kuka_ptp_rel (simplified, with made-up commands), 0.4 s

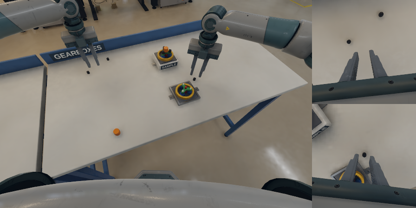R joints 85 35 -91 94 -94 86 -103, 643 -190 52, 0 0 -100, -31 -95 0, 32. L joints 91 46 -95 88 91 -85 63, 668 330 82, -1 0 -100, 37 -93 0, 32. Torso joints 735. Base. Camera 126 2 566, 54 1 -84, 2 -100 0

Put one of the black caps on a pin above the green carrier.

R: PTP_REL {A1 0.18, A2 0.04, A3 0.09, A4 0.08, A5 0.15, A6 0.17, A7 0.02}
L: PTP_REL {A1 -1.43, A2 1.27, A3 -1.05, A4 -4.27, A5 -0.26, A6 2.20, A7 -5.48}
SET_torso({t1 -2.3})
